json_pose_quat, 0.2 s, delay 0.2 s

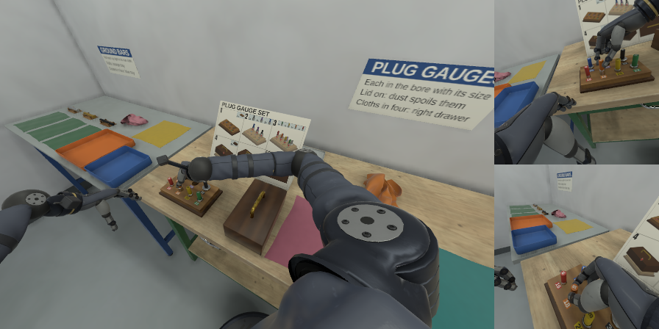R 614 -143 977, 31 45 -84, 85 -52 4, 2, tips 15 35 125, 16 59 125, 7 45 63, -10 42 56, -22 42 51. L 637 48 944, -24 -23 -94, -62 78 -3, 96, tips 15 12 123, 21 -106 124, 4 -106 125, -13 -107 122, -28 -104 102. Base. Head -41 41. Camera 113 -56 1452, 56 -50 -66, -66 -75 0
{"right": {"position": [0.614, -0.143, 0.977], "rotation": [0.123, -0.835, -0.473, -0.255], "gripper": 0.002, "thumb": [0.015, 0.035, 0.125], "index": [0.016, 0.059, 0.125], "middle": [0.007, 0.045, 0.063], "ring": [-0.010, 0.042, 0.056], "little": [-0.022, 0.042, 0.051]}, "left": {"position": [0.637, 0.048, 0.944], "rotation": [0.153, 0.324, -0.931, 0.069], "gripper": 0.096, "thumb": [0.015, 0.012, 0.123], "index": [0.021, -0.106, 0.124], "middle": [0.004, -0.106, 0.125], "ring": [-0.013, -0.107, 0.122], "little": [-0.028, -0.104, 0.102]}, "base": [0.000, 0.000, 0.000], "head": [-0.722, 0.723]}

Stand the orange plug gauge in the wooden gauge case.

{"right": {"position": [0.613, -0.143, 0.971], "gripper": 0.000, "thumb": [0.017, 0.050, 0.120], "index": [0.018, 0.045, 0.121], "middle": [0.007, 0.045, 0.062], "ring": [-0.010, 0.041, 0.057], "little": [-0.021, 0.042, 0.051]}}
